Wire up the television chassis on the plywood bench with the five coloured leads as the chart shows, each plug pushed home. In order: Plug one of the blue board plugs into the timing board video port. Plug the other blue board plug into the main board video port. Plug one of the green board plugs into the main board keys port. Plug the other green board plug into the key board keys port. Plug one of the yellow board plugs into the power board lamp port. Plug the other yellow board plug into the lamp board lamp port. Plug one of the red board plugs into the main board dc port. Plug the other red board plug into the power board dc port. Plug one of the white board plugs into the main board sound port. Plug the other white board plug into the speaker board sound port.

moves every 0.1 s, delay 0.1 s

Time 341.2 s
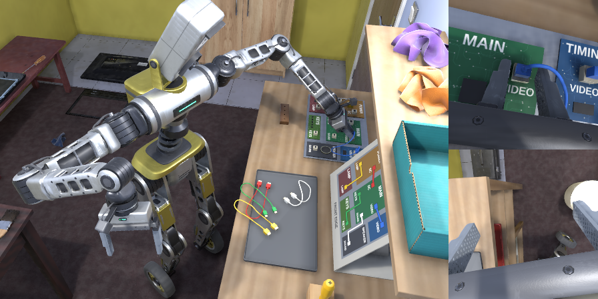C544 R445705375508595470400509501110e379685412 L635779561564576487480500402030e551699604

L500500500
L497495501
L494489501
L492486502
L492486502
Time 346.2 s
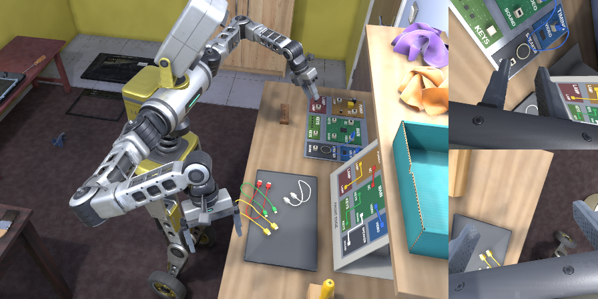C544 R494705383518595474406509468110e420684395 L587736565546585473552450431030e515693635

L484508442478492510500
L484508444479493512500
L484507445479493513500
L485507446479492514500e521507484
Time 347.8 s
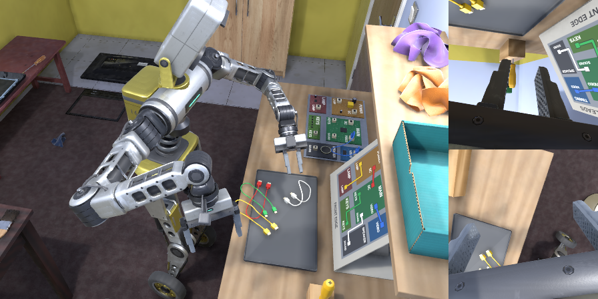C544 R494705383518595474406509468110e419684395 L560751480514555417599485507030e540733596

L487510486500494505500e472541473
L481514489502491505500e455549464
L474521495504486506500e431556456
L471526500506483507500e421547457
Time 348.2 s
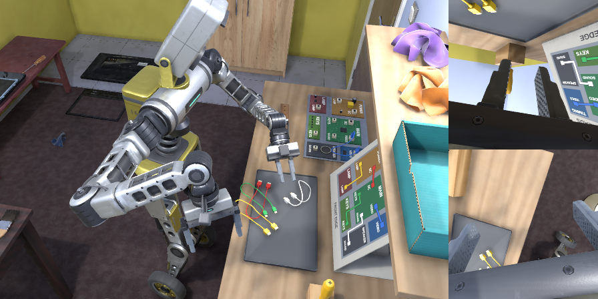C544 R494705383518595475406509468110e419684395 L553757474519557420598493518030e525753583

L472529503506484506500e425530468
L475530503504487505500e435517481
L483527502e452508491
L491520500501498500500e470503496
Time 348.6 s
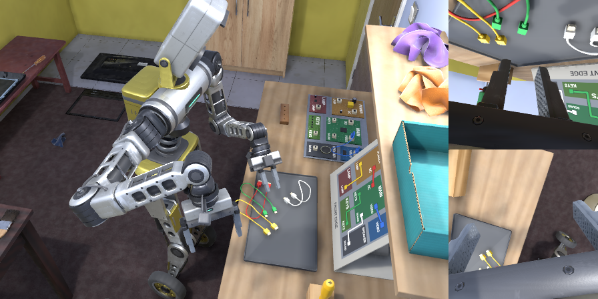C544 R494705383518595475406509468110e420684395 L541769475529564429592500538030e494768568

L496511500e486501498
L499503500500500500500
hold
hold
hold
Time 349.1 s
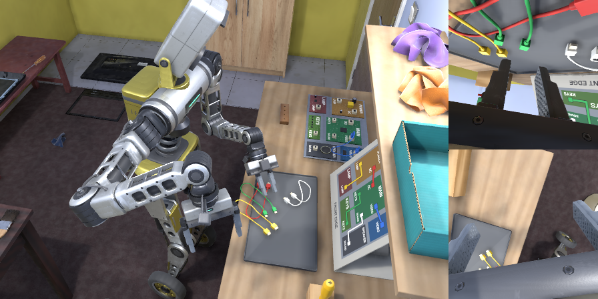C544 R494705383518595475406509468110e420684395 L540773476530564429592500539030e485769567

L503505493500502500492
L506511486500503500500
L507515483500504500500
L507516483500504500500
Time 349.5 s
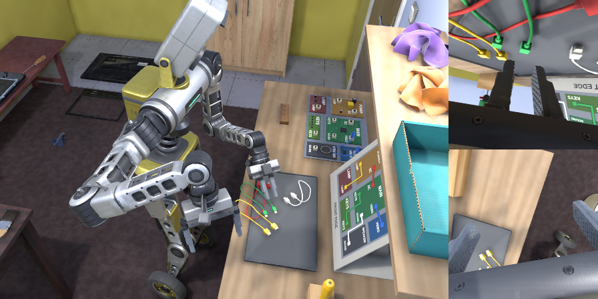C544 R494705383518595474406509468110e419684395 L542777472528564429593500536022e487769566

L506517487500504500500
L504515492
L502511497
L500507498
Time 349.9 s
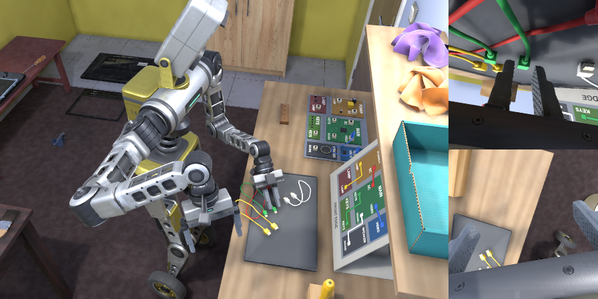C544 R494705383518595474406509468110e420684395 L544783467524564428595500532022e491768563

hold
L500501500
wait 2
L500500500500500500478
hold
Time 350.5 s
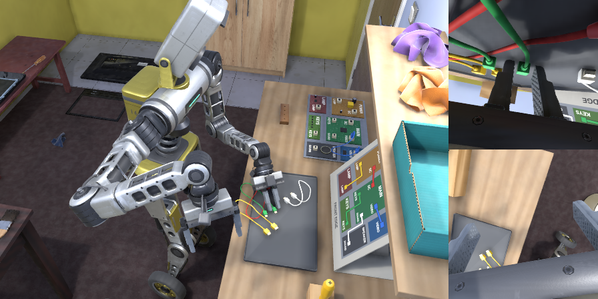C544 R494705383518595474406509468110e420684395 L544785466525564427595500532022e490768563

hold
hold
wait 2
L500487500e505499499
L500472500500501500500e508498494
